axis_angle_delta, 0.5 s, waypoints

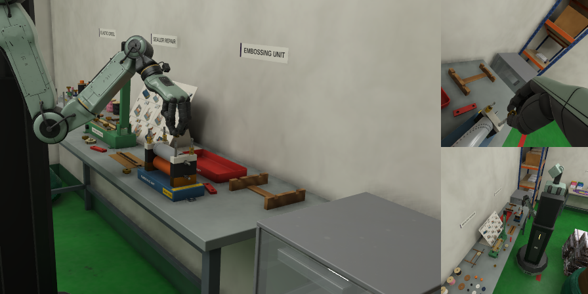R 348 386 210, 6 1 -100, 96 27 6, 2, tips 20 45 148, 31 69 150, 8 64 149, -13 52 67. Base. Camera 1542 -279 534, -79 55 -26, 56 83 3

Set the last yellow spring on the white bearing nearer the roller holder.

position: -0.1 -0.4 -1.2; gripper: 0.0; thumb: 0.2 0.8 -0.2; index: -0.2 -0.8 -0.3; middle: 0.0 0.1 0.0; ring: 0.0 0.0 0.0
base: 0.0 0.0 0.0
